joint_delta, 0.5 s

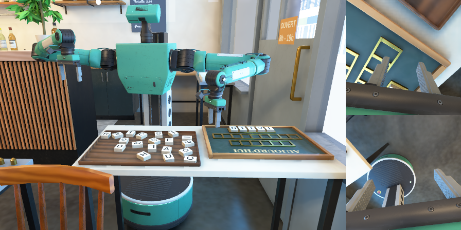R joints 108 70 -84 133 -70 102 -104, 387 -299 254, 0 0 -100, -18 -98 0, 110. L joints 112 93 -121 129 83 -84 -16, 379 448 69, 0 1 -100, -80 -60 -1, 51. Torso joints 569. Base. Camera 1423 530 429, -92 -25 -30, -26 97 -1

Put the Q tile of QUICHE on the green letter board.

R502501501500502501501500 L484262482457549593952500 T499 B500500500
